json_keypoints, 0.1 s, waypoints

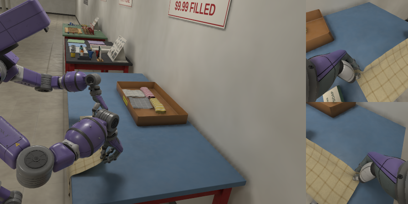R 516 -144 71, -43 20 -88, 90 17 -40, 0, tips 15 41 125, 20 52 126, 3 49 125, -13 47 122. L 515 193 71, -44 -30 -85, -90 17 40, 0, tips 14 -42 123, 22 -54 125, 4 -55 125, -12 -50 121. Base. Camera 363 -1011 694, 34 86 -37, 94 -32 12
{"right": {"points": [567.1, -167.9, 176.4, 506.5, -146.0, 74.6, 524.5, -142.7, 66.6], "thumb": [14.7, 40.6, 125.0], "index": [19.9, 51.7, 126.0], "middle": [3.3, 49.1, 125.0], "ring": [-12.9, 46.7, 121.8]}, "left": {"points": [567.6, 228.5, 172.8, 506.0, 194.3, 75.2, 523.9, 190.9, 67.1], "thumb": [14.3, -42.0, 122.6], "index": [22.1, -54.3, 125.0], "middle": [4.4, -54.5, 124.6], "ring": [-12.2, -50.1, 121.3]}, "base": [0.0, 0.0, 0.000]}

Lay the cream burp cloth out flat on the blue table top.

{"right": {"points": [600.6, -167.1, 168.0, 544.5, -144.4, 63.9, 562.9, -141.1, 56.6], "thumb": [17.2, 61.0, 116.7], "index": [19.6, 39.0, 121.1], "middle": [4.0, 45.1, 122.9], "ring": [-12.9, 47.2, 121.9]}, "left": {"points": [600.7, 231.4, 163.5, 543.6, 196.1, 63.5, 562.0, 192.7, 56.2], "thumb": [16.4, -53.6, 118.1], "index": [20.7, -44.6, 121.0], "middle": [4.5, -51.9, 123.6]}, "base": [0.5, 0.1, 0.000]}
